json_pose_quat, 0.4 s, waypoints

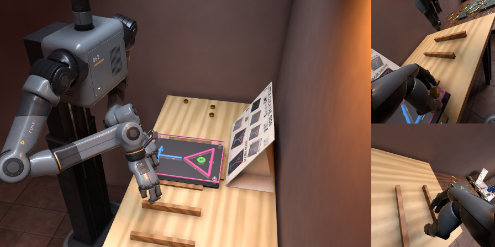R 401 -244 136, -6 5 -100, 79 -61 -8, 38, tips 17 19 123, 26 74 124, 6 74 125, -13 40 66. L 283 -57 56, 0 0 -100, -95 32 0, 38, tips 16 -19 124, 26 -74 125, 6 -74 124, -13 -40 67. Base. Camera 798 -937 1006, -29 75 -59, 93 37 1
{"right": {"position": [0.401, -0.244, 0.136], "rotation": [0.037, -0.896, -0.443, 0.014], "gripper": 0.038, "thumb": [0.017, 0.019, 0.123], "index": [0.026, 0.074, 0.124], "middle": [0.006, 0.074, 0.125], "ring": [-0.013, 0.040, 0.066]}, "left": {"position": [0.283, -0.057, 0.056], "rotation": [0.002, 0.582, -0.813, 0.001], "gripper": 0.038, "thumb": [0.016, -0.019, 0.124], "index": [0.026, -0.074, 0.125], "middle": [0.006, -0.074, 0.124], "ring": [-0.013, -0.040, 0.067]}, "base": [0.000, 0.000, 0.000]}

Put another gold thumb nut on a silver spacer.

{"right": {"position": [0.401, -0.255, 0.140], "rotation": [0.016, -0.887, -0.461, 0.004], "gripper": 0.037, "thumb": [0.017, 0.020, 0.123], "middle": [0.006, 0.074, 0.124], "ring": [-0.013, 0.041, 0.066]}, "left": {"position": [0.284, -0.051, 0.078], "rotation": [0.004, 0.586, -0.810, -0.001], "thumb": [0.017, -0.020, 0.124], "index": [0.026, -0.075, 0.125], "ring": [-0.013, -0.040, 0.066]}}
